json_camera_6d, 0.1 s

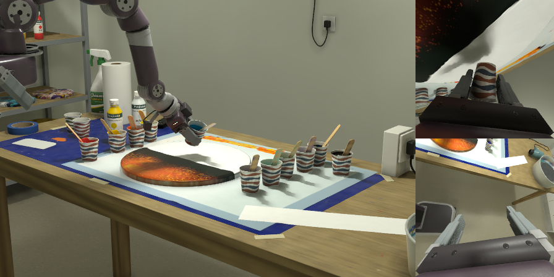R -402 -60 1358, 57 65 50, 79 -26 -55, 94. L -41 -13 2082, 56 59 59, -10 -65 75, 53. Camera 1405, -1 -96 -27
{"right": {"position": [-0.402, -0.060, 1.358], "rotation": [0.225, -0.711, 0.667, 0.793, -0.264, -0.549], "gripper": 0.094}, "left": {"position": [-0.041, -0.013, 2.082], "rotation": [-0.824, 0.478, 0.303, -0.102, -0.652, 0.751], "gripper": 0.053}}

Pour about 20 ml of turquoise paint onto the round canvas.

{"right": {"position": [-0.402, -0.060, 1.359], "rotation": [0.224, -0.711, 0.667, 0.792, -0.265, -0.549], "gripper": 0.094}, "left": {"position": [-0.051, -0.021, 2.117], "rotation": [-0.844, 0.432, 0.318, -0.086, -0.695, 0.714], "gripper": 0.051}}
